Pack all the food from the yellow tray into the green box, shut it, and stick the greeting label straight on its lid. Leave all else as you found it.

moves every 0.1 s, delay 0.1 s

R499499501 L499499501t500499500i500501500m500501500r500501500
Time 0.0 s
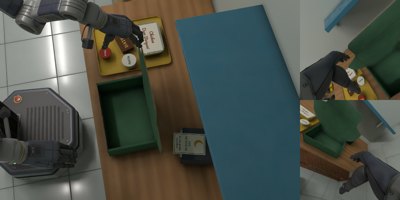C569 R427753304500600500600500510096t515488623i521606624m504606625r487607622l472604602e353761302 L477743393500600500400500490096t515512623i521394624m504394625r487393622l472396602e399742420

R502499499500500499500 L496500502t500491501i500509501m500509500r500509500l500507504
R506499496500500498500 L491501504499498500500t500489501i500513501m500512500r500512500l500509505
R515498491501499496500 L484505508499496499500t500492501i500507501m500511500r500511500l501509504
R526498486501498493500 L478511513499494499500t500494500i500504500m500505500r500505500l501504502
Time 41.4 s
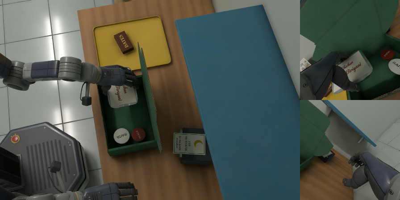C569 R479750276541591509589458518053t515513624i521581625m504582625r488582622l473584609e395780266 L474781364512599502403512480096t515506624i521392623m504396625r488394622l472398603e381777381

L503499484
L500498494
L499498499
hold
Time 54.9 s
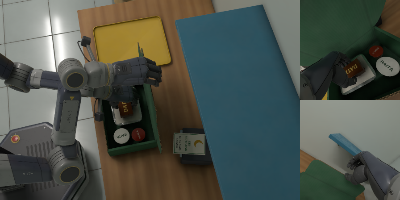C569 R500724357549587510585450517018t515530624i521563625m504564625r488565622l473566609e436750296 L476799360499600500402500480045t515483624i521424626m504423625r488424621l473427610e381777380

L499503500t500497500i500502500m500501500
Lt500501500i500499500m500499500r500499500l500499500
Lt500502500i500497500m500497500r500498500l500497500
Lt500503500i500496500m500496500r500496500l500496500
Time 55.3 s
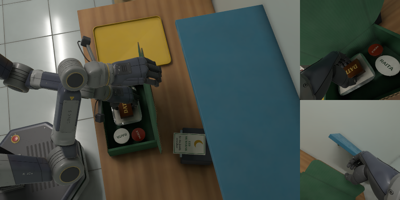C569 R500724357549587510585450517018t515530624i521563625m504564625r488565622l473566609e436750296 L476800360500600500402500480048t515485624i521423626m504423626r488423621l473427610e381777380

Lt500504500i500496500m500495500r500495500l500495500
Lt500504500i500495500m500496500r500495500l500490500
Ll500491500
Li500498500
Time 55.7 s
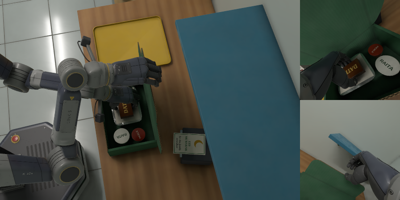C569 R500724357549587510585450517018t515530624i521563625m504564625r488565622l473566609e436750296 L476800360500600500402500480057t515489624i521417626m504417626r488418621l472418610e381777380

hold
hold
hold
R499504500t500502500r500498500l500498500 L499491500
R499511500t500507498i500497499m500498499 L498481500
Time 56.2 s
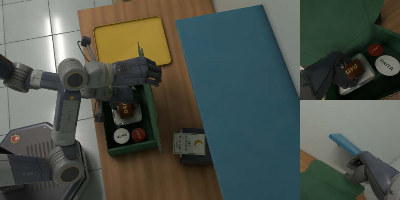C569 R500725357549587510585450517018t515530624i521563625m504564625r488564622l473566609e436750296 L476799360500600500402500480058t515490624i521416626m504417625r488417621l473414610e381777380

R499517500t500502500i500499500m500499500 L496468503
R498519500t500506498i500497499m500498499r500495500l500495500 L492459507500501499500
R499514500t501509497i500496499m500497499l500496500 L487461517500501497500
R499508500t501513496i500493498m500496499 L485467527500502495500t500504500i500496500m500495500r500495500l500496499
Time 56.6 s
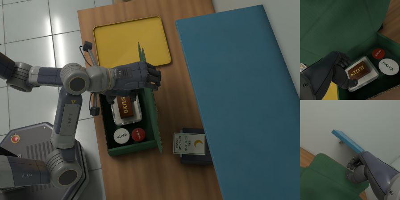C569 R500732357549587510585450517008t515538622i521560624m504562624r488559622l472561609e433755294 L473784364502600500402502480058t515490624i521416626m504417625r488417621l473414610e384776380

R498505500t501510497l500499500 L486475537500504491500t500509500i500492500m500491500r500490500l500494499
R496504500501499498500t501507498m500498500r500497499l500499500 L489481544500506487500
R491504498502500493500i499495499m500498500r500496498 L491484546500507485500l500497499
R485506497502500489500m500497499l500498500 L492485547501507484500l500497499
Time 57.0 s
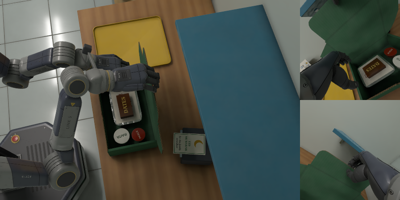C569 R498733357553584511582446517000t516543621i521558624m504559624r487559622l472561609e430759292 L469774382520598499403520488075t515498625i521409626m504408626r488407621l473408608e374780385

R482510496503500486500t501505498i500494498 L492485547501506484500
R481513496504500484500t501506498i500493498m500497499e471529481 L493485545500506485500
R482517496504501483500t501505499l501497499 L502485540500507485500
R484522496504501483500 L514486534501507485500
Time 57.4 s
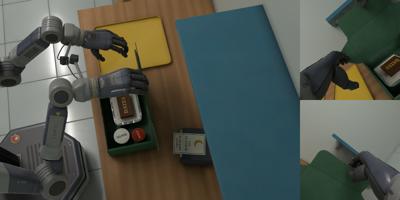C569 R489735355575564515563423513000t516545620i521559625m504559625r487560622l472562610e419770285 L468766403545589496411545499076t515499624i521408626m504408625r488407621l472406607e366782388

R487526497504500484500t501505498i500494498r501497499l500497499 L529487525501506486500
R490530497504500485500t501505499i500493498l500498500 L539488517501505486500
R494534498505500485500 L545488513501506486500
R495530498505500484500r500497499 L546488511500506486500
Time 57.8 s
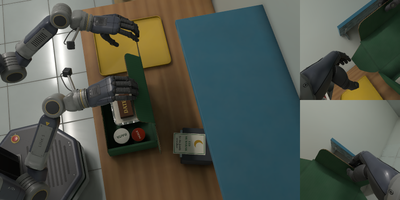C569 R486743354588545517544411509000t516546621i521559625m504560625r488560622l472563610e399780279 L483762410560580493420560507076t515499624i521408626m504408625r488407621l472406607e374780393

R495527499504500484500t500506498i499492498m500495499l500497499 L544489505500504489500
R497528500504500483500i499491497 L541492498500503492500
R501528501504500483500r500498499 L533496492
R504526501504499484500t501507497 L523499491
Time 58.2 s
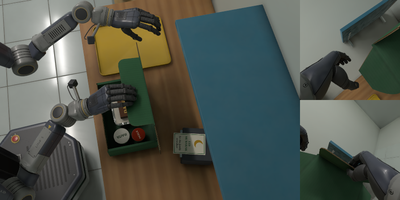C569 R485752354596520519519402504000t516544622i521559625m503560625r487559622l472560609e390783277 L501758412569572489429569510076t515499624i521408626m504408625r488407621l472406607e384774396

R504520502503499488500i499492497r500499500 L511500493
R503514502502499492500t501510495
R501509501r500500501 L499499499
R500506501500500500500i500491497r500499500
